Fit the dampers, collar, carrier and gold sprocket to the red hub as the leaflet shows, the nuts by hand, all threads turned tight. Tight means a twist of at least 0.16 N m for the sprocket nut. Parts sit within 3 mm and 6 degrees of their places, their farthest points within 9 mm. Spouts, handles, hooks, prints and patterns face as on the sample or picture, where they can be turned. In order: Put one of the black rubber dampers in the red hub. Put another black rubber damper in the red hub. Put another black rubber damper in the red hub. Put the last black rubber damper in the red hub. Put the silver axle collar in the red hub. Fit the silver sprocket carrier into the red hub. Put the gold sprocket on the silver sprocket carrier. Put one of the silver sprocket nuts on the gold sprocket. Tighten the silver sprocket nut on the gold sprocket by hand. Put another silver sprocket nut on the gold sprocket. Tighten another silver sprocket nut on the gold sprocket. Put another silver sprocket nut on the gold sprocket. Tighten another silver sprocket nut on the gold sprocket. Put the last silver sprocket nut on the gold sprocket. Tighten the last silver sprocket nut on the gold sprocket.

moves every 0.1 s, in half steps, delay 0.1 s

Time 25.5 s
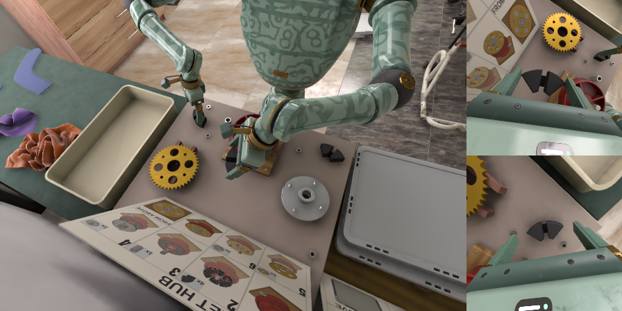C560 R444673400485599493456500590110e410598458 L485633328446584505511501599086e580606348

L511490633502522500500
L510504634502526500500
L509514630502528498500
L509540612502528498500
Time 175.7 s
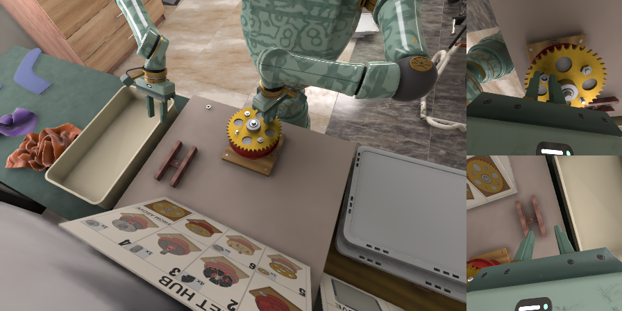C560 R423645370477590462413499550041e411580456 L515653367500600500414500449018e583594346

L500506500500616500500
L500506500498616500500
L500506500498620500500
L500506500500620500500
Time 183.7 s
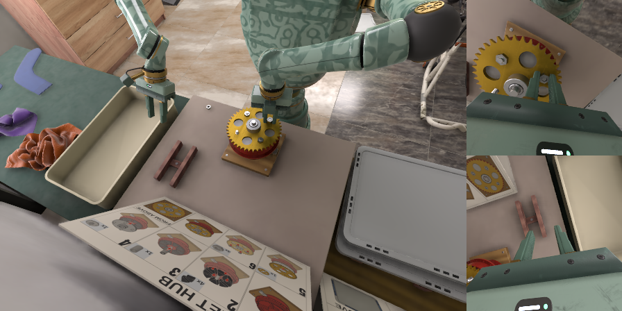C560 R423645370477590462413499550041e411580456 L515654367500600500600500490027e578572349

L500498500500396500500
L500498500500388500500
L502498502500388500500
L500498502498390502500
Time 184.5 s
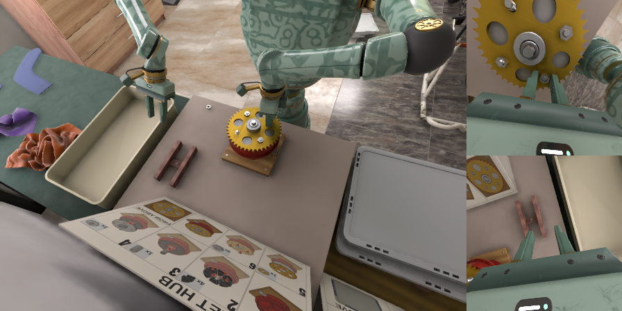C560 R423645369477590462413499550041e411580456 L515654367500600500506500600025e580580347

L502498502500388500500
L502498502500388500500
L500500500500388500500
L500500500500390500500
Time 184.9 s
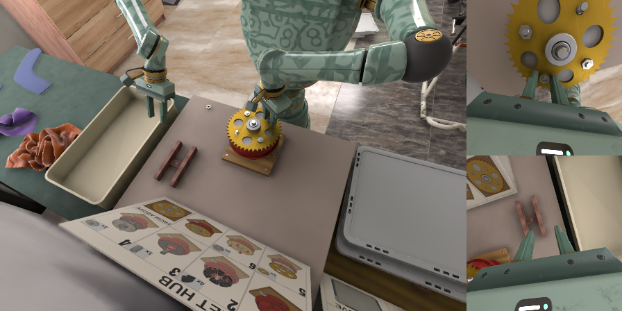C560 R423645369477590462413499550041e411580456 L515654367500600500423500564025e582585346

L500498500500388500500
L500500502500388500500
L500500502500388500500
L500500500500390500500
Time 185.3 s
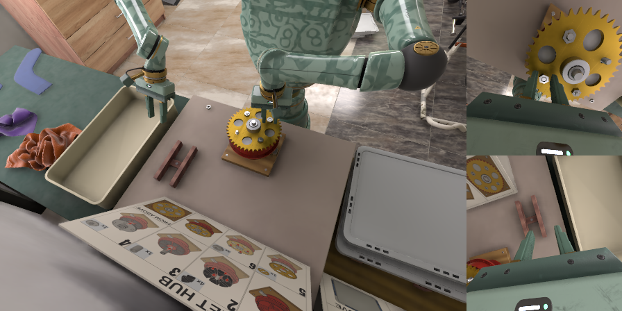C560 R423645369477590462413499550041e411580456 L515654367500600500401500486025e582590346

L502500500500392500500
L502498502500408500500
L500498502500434500475
L500500500500488500500
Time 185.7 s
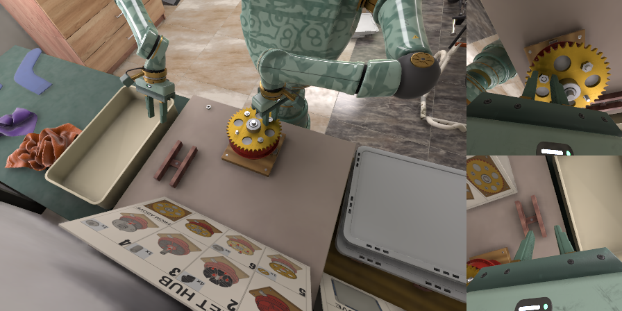C560 R423645369477590462413499550041e411580456 L515654367500600500428500430025e583595346

L500500500500542500500
L500500500498582500500
L500500500498604500500
L500500500500610500500
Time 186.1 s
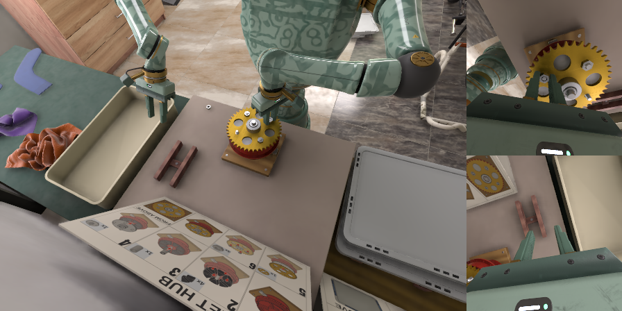C560 R423645369477590462413499550041e411580456 L515654367500600500408500461018e582591346

L500502500500610500500
L500502500500612500500
L500502500500612500500
L500502500500612500500
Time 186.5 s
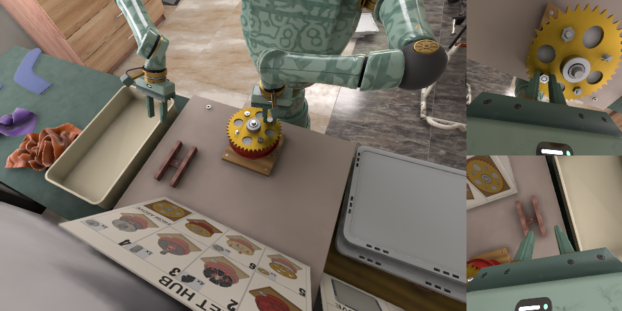C560 R423645370477590462413499550041e411580456 L515654367500600500414500550018e582585346

L500502500500612500500
L500502500500610500500
L500502500500612500500
L500502500500610500500
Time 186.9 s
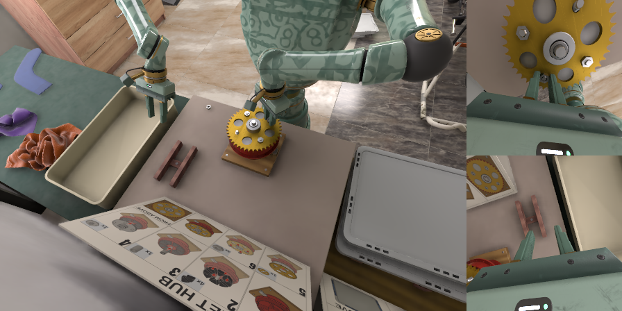C560 R423645370477590462413499550041e411580456 L515654367500600500469500595018e581580347

L500502500500612500500
L500502500500612500500
L502502500500614500500
L502504500500610500500
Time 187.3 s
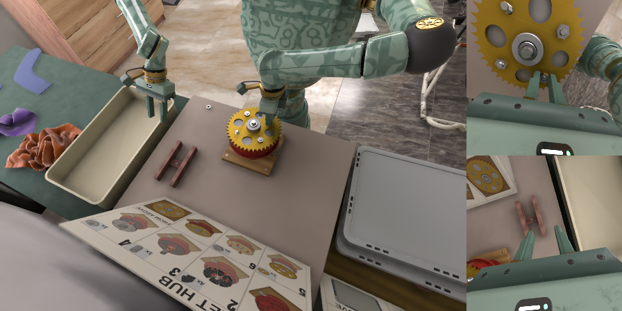C560 R423645370477590462413499550041e411580456 L515654367500600500551500586018e580576347

L502504500500610500500
L502504500500612500500
L502504500500608500500
L502504500500592500500
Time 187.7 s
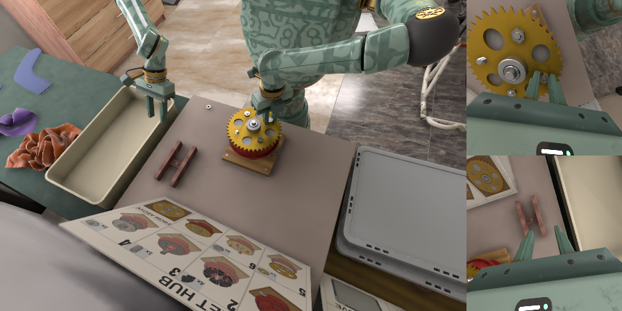C560 R423645370477590462413499550041e411580456 L515654367500600500598500521018e579573348

L502504500498568500510
L502504500498510500507
L500502500500456500500
L500498500500416500500
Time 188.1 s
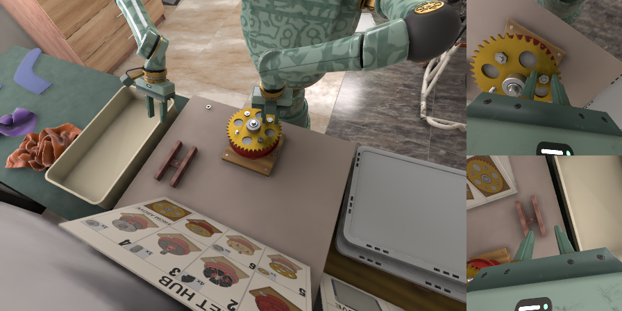C560 R423645369477590462413499550041e411580456 L515655367500600500600500492025e578572349

L500496500500394500500
L500496502500386500500
L502498502500384500500
L500498500500384502500
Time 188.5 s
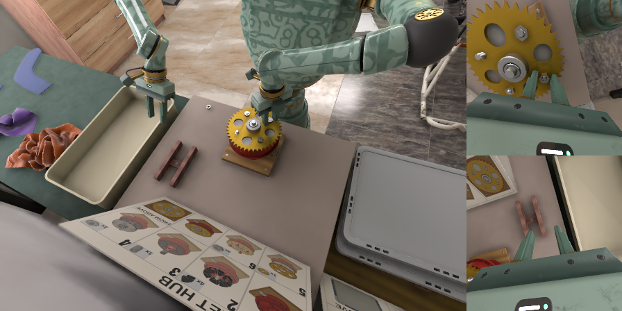C560 R423645369477590462413499550041e411580456 L515654367500600500576499565025e579575348

L500498500500384502500
L500500500500386500500
L502500502500386500500
L502500502500384500500
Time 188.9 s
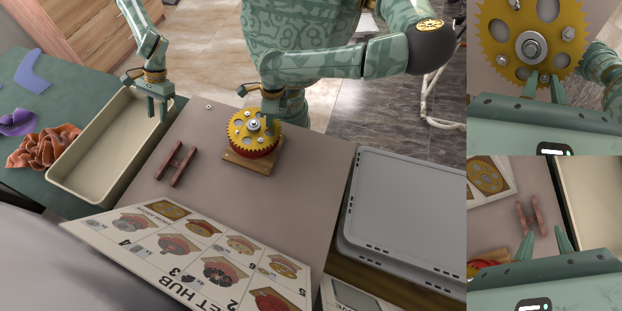C560 R423645369477590462413499550041e411580456 L515654367500600500489500599025e581580347

L500498500500384500500
L500500500500382500500
L500500500498384500500
L500500502500384500500
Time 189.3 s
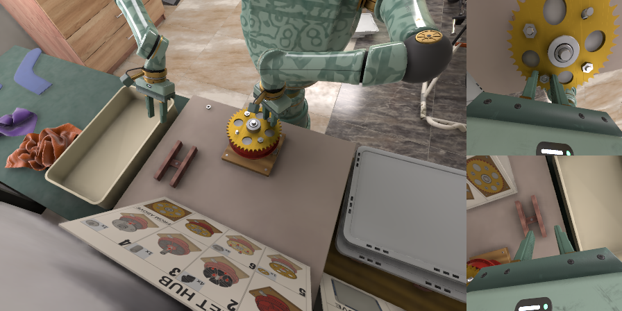C560 R423645369477590462413499550041e411580456 L515654367500600500424500565025e582585346

L500498502500384500500
L502498502500384500500
L500500500500386500500
L500500500500384500500
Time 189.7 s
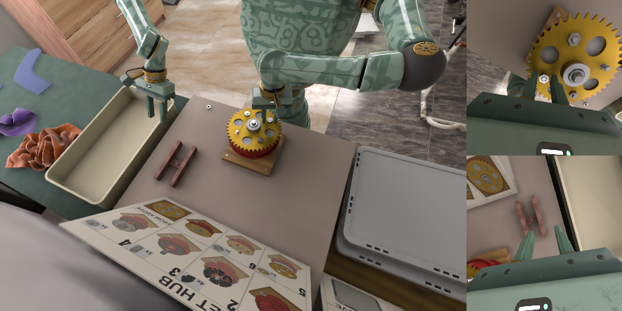C560 R423645369477590462413499550041e411580456 L515654367500600500404500473025e583591346

L500500500500388500500
L500500502500402500500
L500498502500426500500
L500498500500458500500
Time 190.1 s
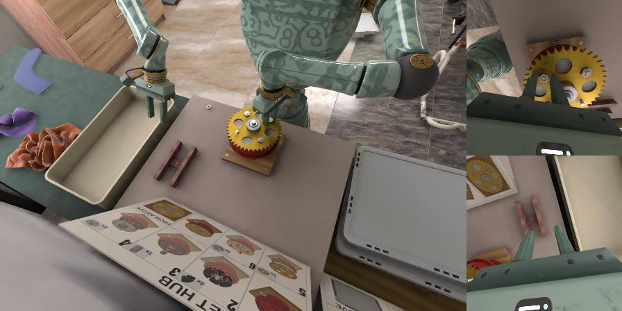C560 R423645369477590462413499550041e411580456 L515654367500600500445500417025e583596346

L502500500
hold
hold
L500498502500530500475
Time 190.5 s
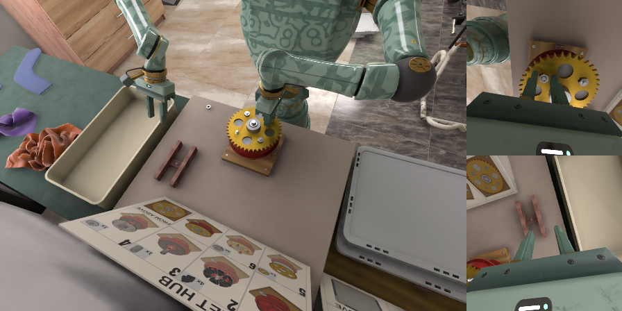C560 R423645369477590462413499550041e411580456 L515654367500600500450500413025e583597346

L500498502500562500500
L502498502500588500500
L500500502500604500500
L500500500498614500500
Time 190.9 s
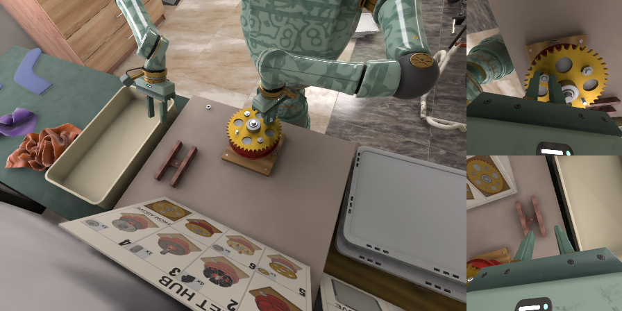C560 R423645369477590462413499550041e411580456 L515654367500600500414500448018e583592346

L500500500498614500500
L500500500500616500500
L500500500500616500500
L500500500500616500500
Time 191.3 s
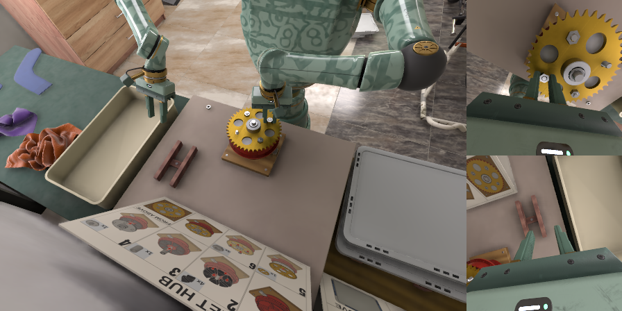C560 R423645369477590462413499550041e411580456 L515654367500600500409500541018e582586346

L500500500500616500500
L500500500500616500500
L500500500500618500500
L500502502500616500500
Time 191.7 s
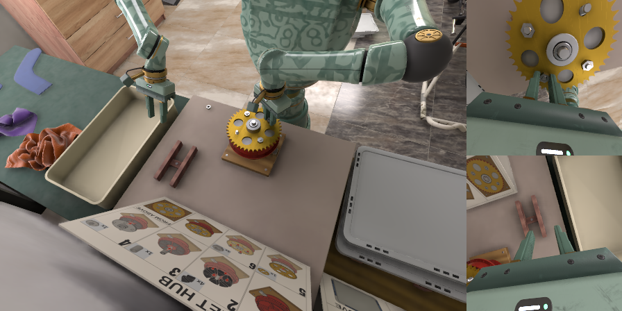C560 R423645369477590462413499550041e411580456 L515654367500600500462500592018e581580347

L500502502500616500500
L500502502500614500500
L500502502500614500500
L500502502500616500500
